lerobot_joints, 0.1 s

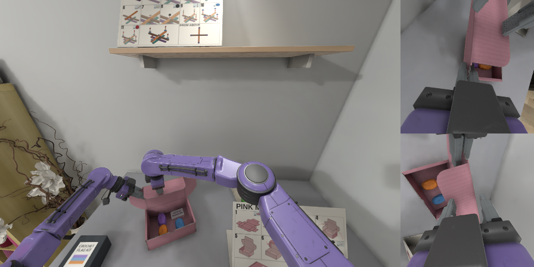R joints 103 6 76 65 -69 -84 -5, 645 22 1051, 41 1 -91, 91 1 41, 58. L joints 74 20 113 39 -40 -94 -48, 669 103 979, -1 -71 -71, -100 -1 3, 6. Torso joints 790. Base. Camera 138 -27 1539, 87 -26 -43, -29 -96 0
{"right_j1.pos": 103.3, "right_j2.pos": 5.5, "right_j3.pos": 75.9, "right_j4.pos": 65.3, "right_j5.pos": -69.4, "right_j6.pos": -84.5, "right_j7.pos": -4.6, "right_grip.pos": 62, "left_j1.pos": 74.5, "left_j2.pos": 19.9, "left_j3.pos": 112.9, "left_j4.pos": 39.3, "left_j5.pos": -40.5, "left_j6.pos": -94.3, "left_j7.pos": -48.4, "left_grip.pos": 7, "t1.pos": 789.9, "forward.pos": 0.0, "left.pos": 0.0, "turn_left.pos": 0.0}

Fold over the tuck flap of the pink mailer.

{"right_j1.pos": 104.9, "right_j2.pos": 7.8, "right_j3.pos": 78.6, "right_j4.pos": 66.5, "right_j5.pos": -67.1, "right_j6.pos": -87.4, "right_j7.pos": -5.2, "right_grip.pos": 62, "left_j1.pos": 74.4, "left_j2.pos": 19.8, "left_j3.pos": 113.0, "left_j4.pos": 39.2, "left_j5.pos": -40.4, "left_j6.pos": -94.3, "left_j7.pos": -48.5, "left_grip.pos": 0, "t1.pos": 790.5, "forward.pos": -0.1, "left.pos": 0.0, "turn_left.pos": 0.0}
